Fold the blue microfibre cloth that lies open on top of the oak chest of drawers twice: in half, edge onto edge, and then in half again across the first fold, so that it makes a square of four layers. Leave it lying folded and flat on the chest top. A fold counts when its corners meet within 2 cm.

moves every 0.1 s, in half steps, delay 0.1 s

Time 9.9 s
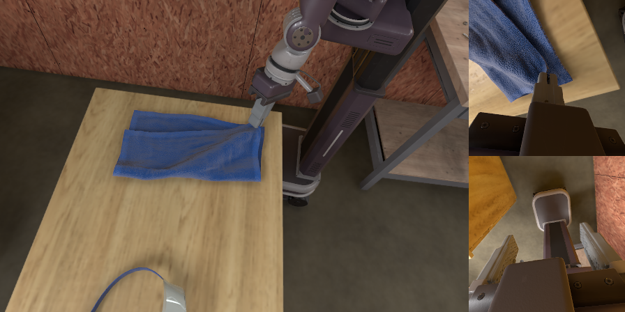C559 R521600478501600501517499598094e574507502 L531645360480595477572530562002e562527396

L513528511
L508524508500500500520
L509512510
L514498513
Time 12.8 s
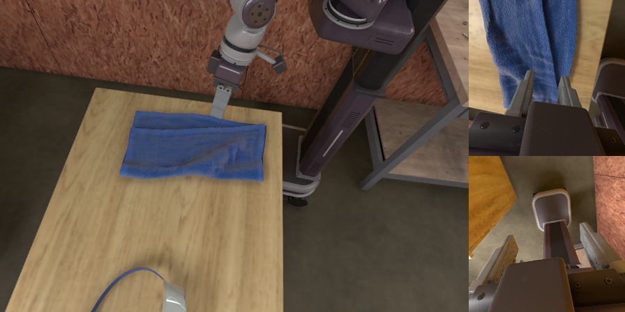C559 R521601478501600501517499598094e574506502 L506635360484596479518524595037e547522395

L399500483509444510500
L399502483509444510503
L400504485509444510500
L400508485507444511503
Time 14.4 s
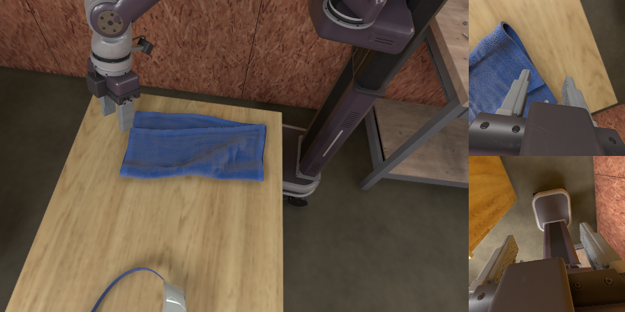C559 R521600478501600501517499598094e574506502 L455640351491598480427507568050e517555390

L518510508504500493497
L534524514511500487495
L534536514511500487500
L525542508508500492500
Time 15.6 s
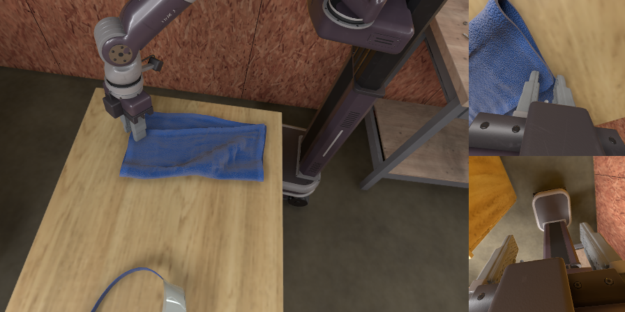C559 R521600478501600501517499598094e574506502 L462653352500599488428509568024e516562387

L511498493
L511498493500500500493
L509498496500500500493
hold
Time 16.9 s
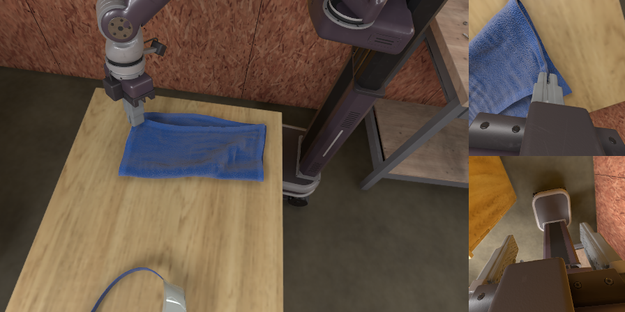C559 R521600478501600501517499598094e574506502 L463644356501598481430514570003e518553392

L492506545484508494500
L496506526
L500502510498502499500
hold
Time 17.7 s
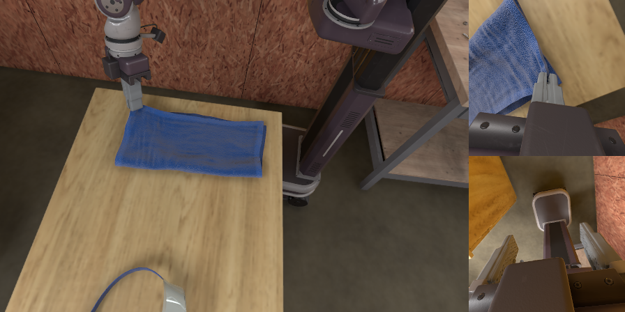C559 R521600478501600501517499598094e574506502 L461644364504595470435525572003e515552400

hold
hold
L501506506
L500516510
L499520513498502500500
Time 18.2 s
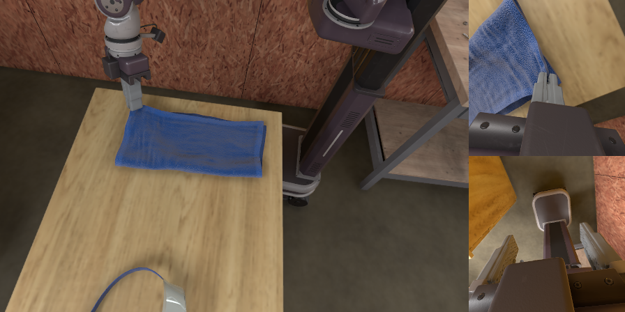C559 R521600478501600501517499598094e574506502 L461645365504595470435525572003e515553400

L497520513
L497520513
L497518513500500500519
L495508514
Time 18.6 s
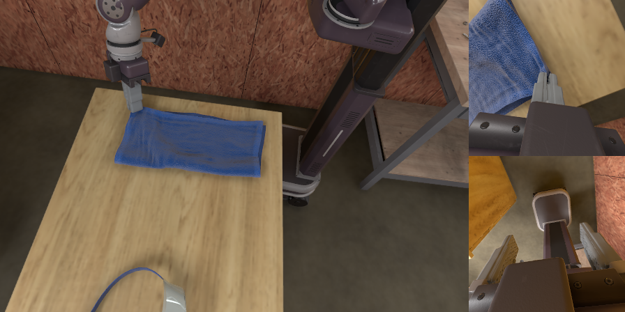C559 R521601478501600501517499598094e574506502 L460650367504595469436526572003e513556401

L494498516
L495492512
hold
hold
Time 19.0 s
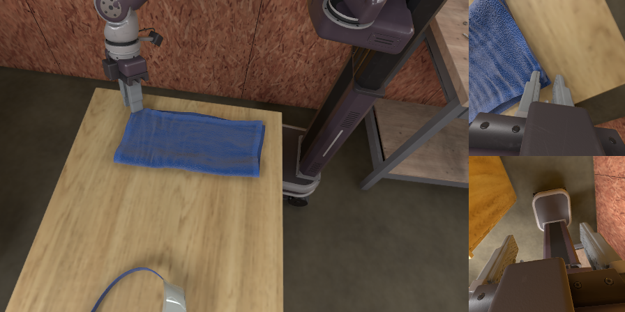C559 R521601478501600501517499598094e574506502 L459651370504595469436526572022e512558402

hold
hold
hold
L495484512
L488470519499500504500
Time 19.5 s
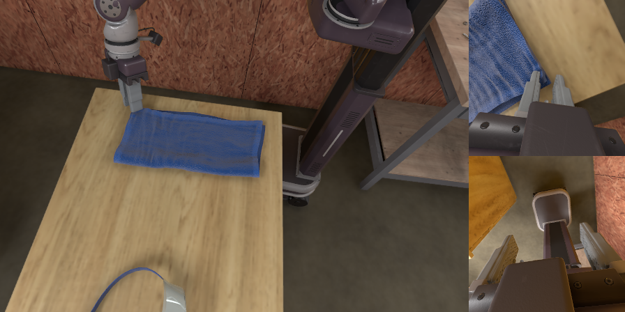C559 R521600478501600501517499598094e574506502 L458651370504595470436526572022e512558402

L499452515500498508500
L522442505501496512504
L554446493505488513500
L583458484510480514505
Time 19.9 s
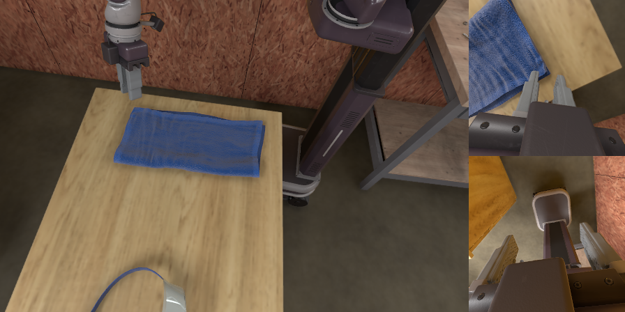C559 R520601478501600501517499598094e574506502 L460641372498595470433521571026e516549404

L604470479514472513500
L614478476515470511505
L622486476517468510500
L628490475517466510504
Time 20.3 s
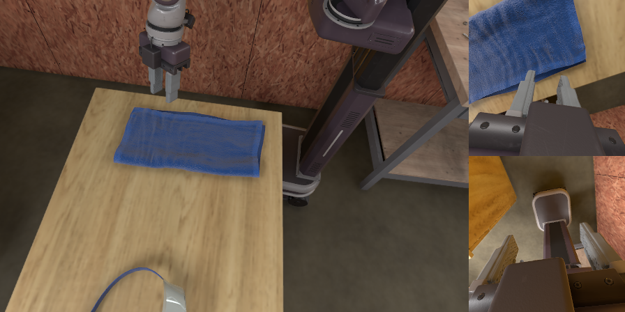C559 R521600478501600501517499598094e574506502 L481635367494597478419508558035e529533400

L630494474517464510500
L628498475519466510504
L626502475519466510500
L621504474518468508503
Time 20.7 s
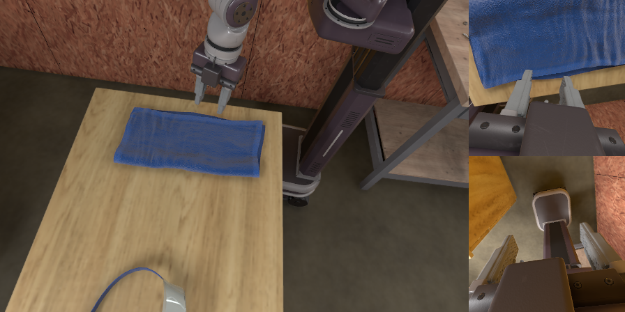C559 R521600478501600501517499598094e574506502 L507635361489599489407494536043e545524394

L612506477516470506500
L602510479515472504500
L586512483514478505500
L567510488509484504500
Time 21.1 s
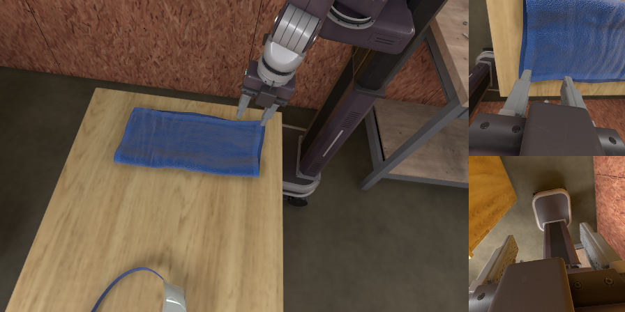C559 R521600478501600501517499598094e574506502 L529637357485599499402486515046e559521389

L542506494504490501500
L516502500501496498503
hold
hold
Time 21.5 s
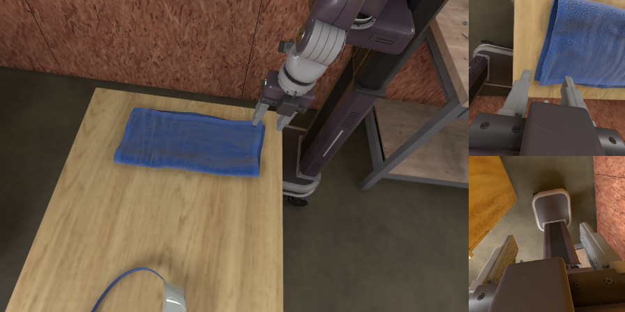C559 R521600478501600501517499598094e574506502 L536638355484599501402484508049e564522386

hold
hold
L500520502500504500500
L497544505500506500500
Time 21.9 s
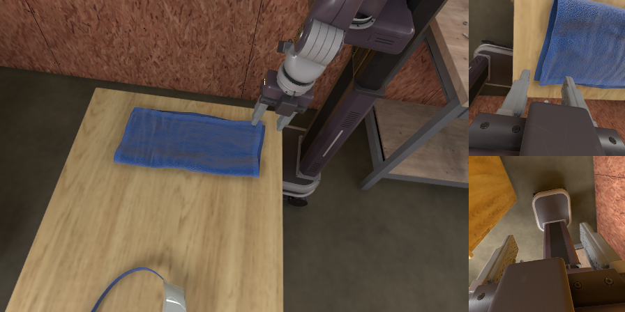C559 R521600478501600501517499598094e574506502 L536638355485599501402485509049e563522386

L495556505500506502500
L497556505500504502500
L501550504
L501540504
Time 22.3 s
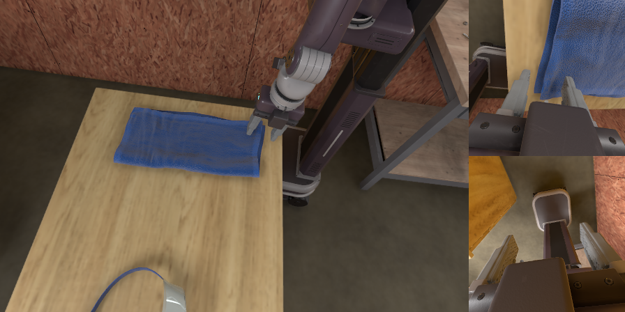C559 R521600478501600501517499598094e574506502 L535650356484599503402484512049e560529381

L497524503
L490506502498502500488
L486506503
L482508502500500502479
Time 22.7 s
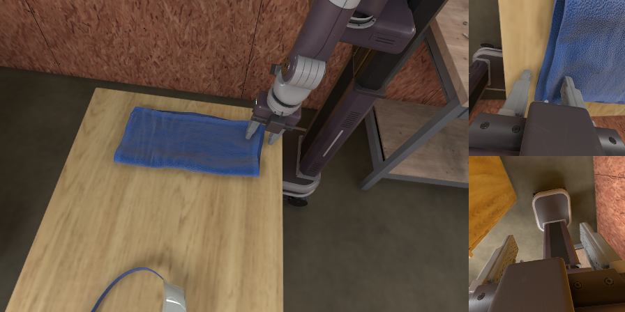C559 R521600478500600501517499598094e574506502 L534654356485599502402485513037e558533379

L480506501
L480506501500500502490
L482506502500500502490
L484506504500500500492
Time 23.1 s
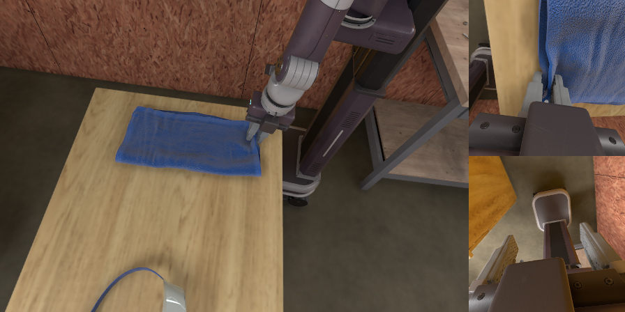C559 R521600478501600501517499598094e574506502 L531654356484599502402484513016e556534378

L488506503500500500492
L494506501500500500494
L495496503500500500495
L492484502
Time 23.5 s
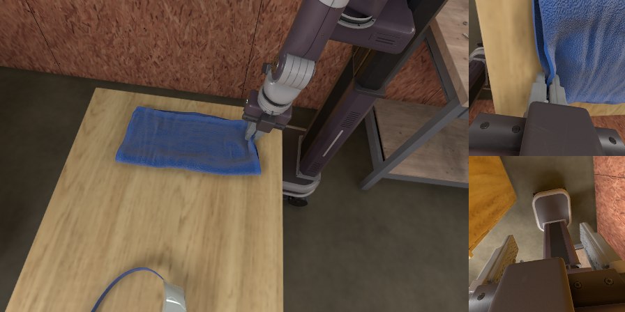C559 R521600478501600501517499598094e574506502 L530654357484599502402484513008e555534379

L485474496
L481468488
L488476493
hold
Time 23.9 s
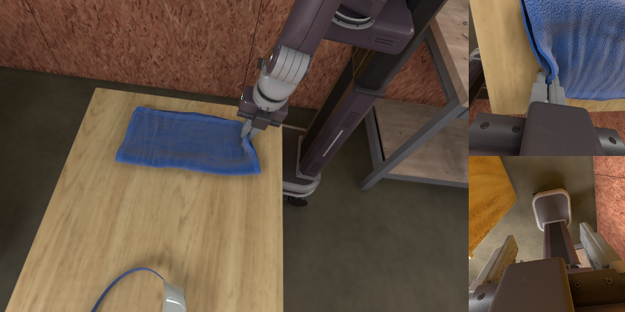C559 R521600478501600501517499598094e574506502 L526649355485599502402484513007e554531380

hold
hold
L486486483498498499500
L467474465497496497500
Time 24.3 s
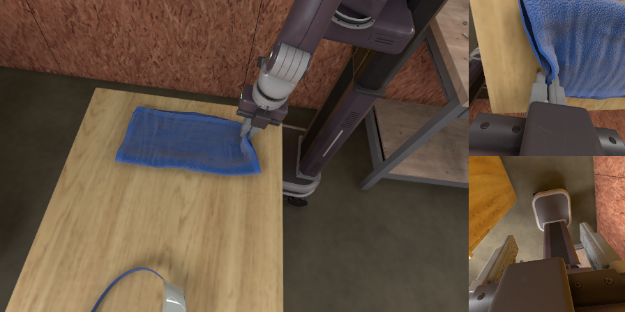C559 R521600478501600501517499598094e574506502 L526649355485599502402485513007e554530380

L451472452497496495500
L440474447495496495500
L428478450495496495500
L422484459495496495500
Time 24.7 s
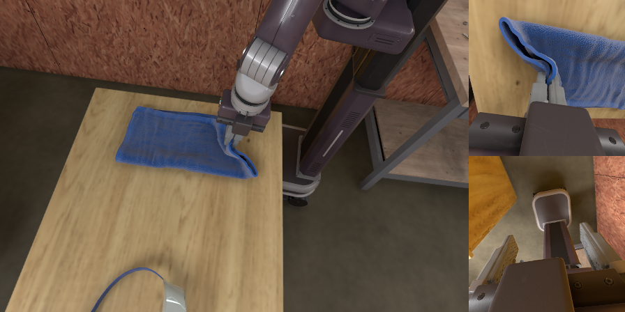C559 R521600478501600501517499598094e574506502 L514643344489599499401489510007e550531378

L416490484495494495500
L409492508494494493500
L407494523494494493500
L408498529494494493500
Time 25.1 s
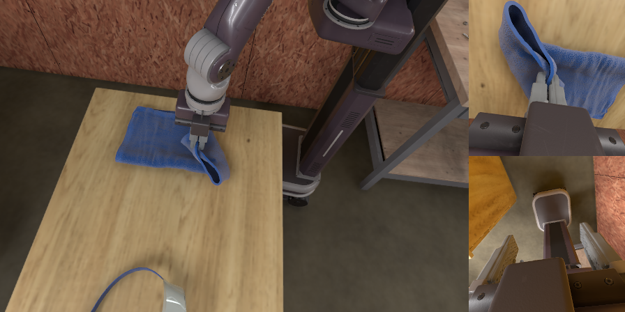C559 R521600478501600501517499598094e574506502 L496641341494600495400495507007e539536378

L415500541495496495500
L425502553495496495500
L436504559495496497500
L442508559495496497500
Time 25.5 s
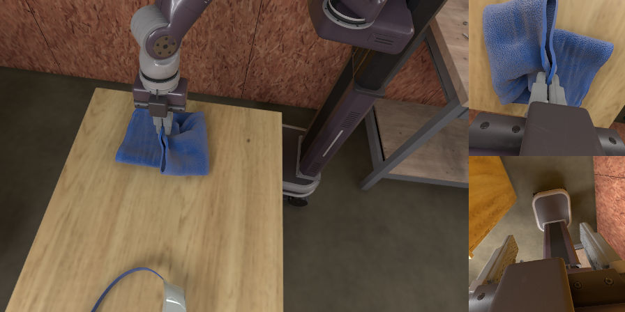C559 R521601478501600501517499598094e574506502 L478642350500600491400500503007e527543384

L453510553497498497500
L465510542498498499500
L483506523
L496500509
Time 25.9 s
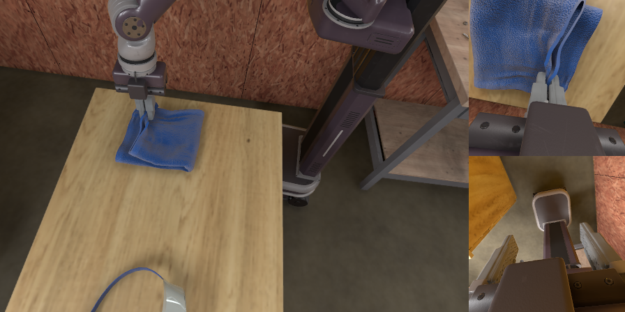C559 R521601478501600501517499598094e574506502 L468644360502599488400502502007e520548391

hold
hold
hold
hold
